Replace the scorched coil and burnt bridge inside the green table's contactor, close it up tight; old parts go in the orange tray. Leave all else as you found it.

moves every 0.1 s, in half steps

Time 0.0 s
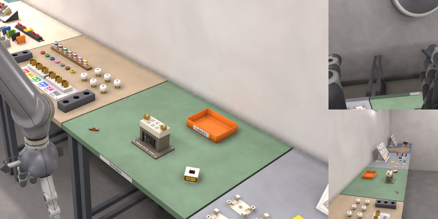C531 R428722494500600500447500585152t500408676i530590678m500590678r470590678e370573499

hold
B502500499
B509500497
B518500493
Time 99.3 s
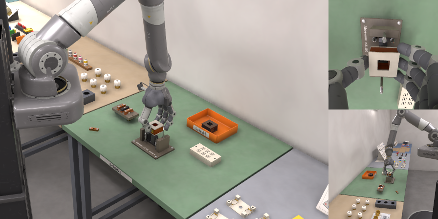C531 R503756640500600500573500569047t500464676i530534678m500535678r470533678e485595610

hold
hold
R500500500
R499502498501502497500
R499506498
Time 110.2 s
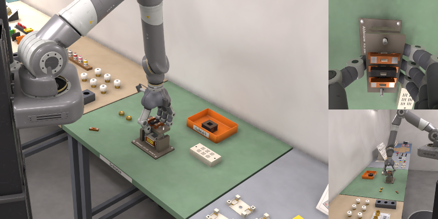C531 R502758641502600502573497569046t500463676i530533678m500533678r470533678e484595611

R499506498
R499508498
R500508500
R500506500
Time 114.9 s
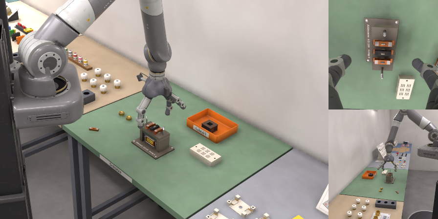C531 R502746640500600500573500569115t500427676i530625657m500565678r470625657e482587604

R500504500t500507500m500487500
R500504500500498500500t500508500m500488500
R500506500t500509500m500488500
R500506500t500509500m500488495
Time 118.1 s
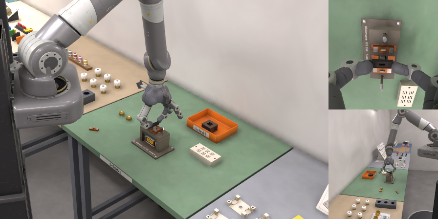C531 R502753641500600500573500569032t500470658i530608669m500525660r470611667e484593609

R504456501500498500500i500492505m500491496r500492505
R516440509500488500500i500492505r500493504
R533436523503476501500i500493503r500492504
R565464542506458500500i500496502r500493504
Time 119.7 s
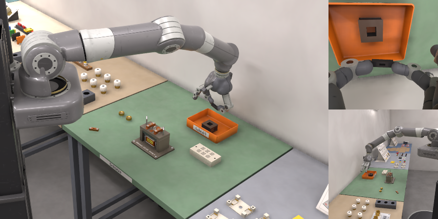C531 R567757682497597522433482572031t500470658i530594676m500525660r470595676e509644600

R522556516504486494500
R504538507
R499518503
hold
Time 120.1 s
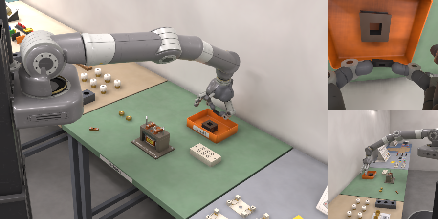C531 R569764683498597524430482570031t500470658i530594676m500525660r470595676e507654603

hold
hold
R496522501501498497500
R497544503
R497554503
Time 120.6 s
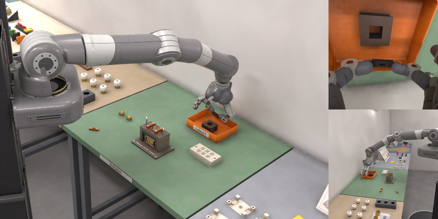C531 R568769683499597524430482569031t500470658i530594676m500525660r470595676e506658604

R501548502t500505498m500493497r500499500
R499532498t500502499m500498499r500499500
R502512499t500499500m500501500r500501500
R502502499t500497500m500502500r500501500
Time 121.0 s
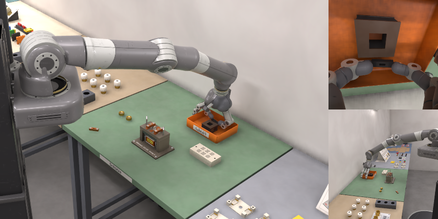C531 R569776684499597524430482569032t500470658i530594676m500525661r470595676e504665606

Rt500496500m500504500
Rt500495500i500502499m500506500r500502499
Rt500497500i500516492m500505500r500515492
Rt500499500i500520489r500519489
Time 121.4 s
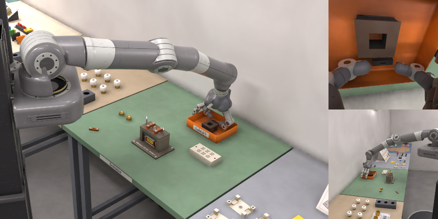C531 R568776684499597524430482569041t500466658i530599674m500530661r470600674e504665606

R500500500i500516490r500518489
R500492500i500515489r500514489
R500472500i500510493r500510492
R500452500
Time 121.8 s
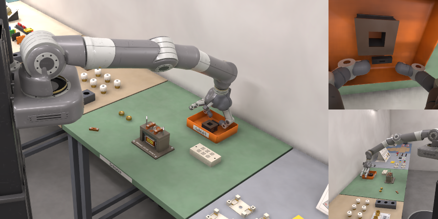C531 R569774684499597524430482569043t500466658i530620660m500531661r470619662e505662605

R499436498i500504497e519448481
R495424497499502503500t500499500m500502500r500504496
R484412497499510503500
R461418496497520505500i500501499r500503497
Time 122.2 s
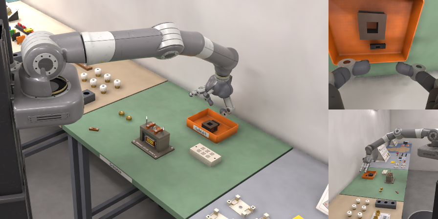C531 R567757683500597524432482571044t500465658i530624658m500533661r470622660e509646600

R431450489495534510500r500505496e495400485
R411482486494546513500e480400509
R396496485494556513500m500500499r500502498e459394535
R380498481492564515500e441394551
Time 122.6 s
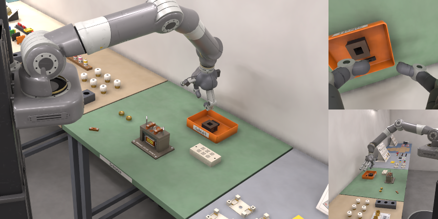C531 R548750681500598521461481590045t500465658i530625657m500533660r470625656e504623602

R374498477492568515500e436408553
R375500479492570513500e434422550
R373502480491568511500e432436550
R371502480491568511500e427444552
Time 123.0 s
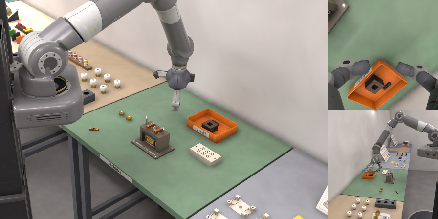C531 R520750676500599516515484598045t500465658i530625657m500533660r470625657e489604613

R371500480491570511500e419452555
R373500481491570510500
R373500481492568509500
R373500481492568509500
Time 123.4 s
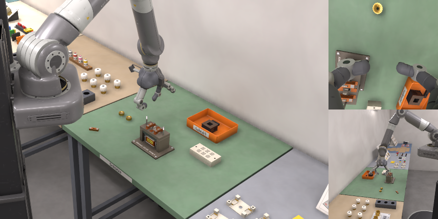C531 R492751672500599511564492576045t500465658i530625657m500533660r470625657e470594625

R373500480492568507500
R373502480491570505500
R373502481491570505500
R373500481492568503500
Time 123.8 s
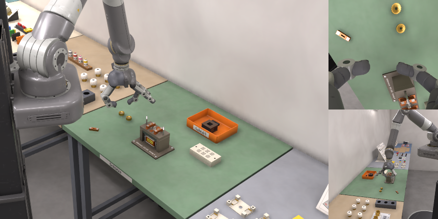C531 R464751668500600505595499532045t500465658i530625657m500533660r470625657e448589634

R379506480492566503500
R384516482494562502500
R418540488496544499500
R456570494496524501500
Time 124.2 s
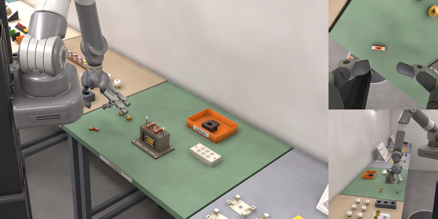C531 R440755664501600501599499487045t500465658i530625657m500533660r470625657e427591641

R484574497499510503500
R497558499
R500532500
hold
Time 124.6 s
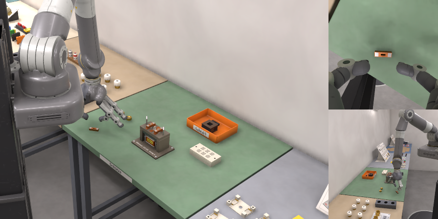C531 R438768664500600500598500483045t500465658i530625657m500533660r470625657e430602648

R500500500
hold
hold
R501514497
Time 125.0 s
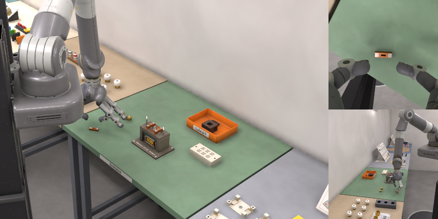C531 R438768664500600500599500483045t500465658i530625657m500533660r470625657e431602647

R503534497
R502546499
R502546499m500499500
R501534497t500508500m500490500
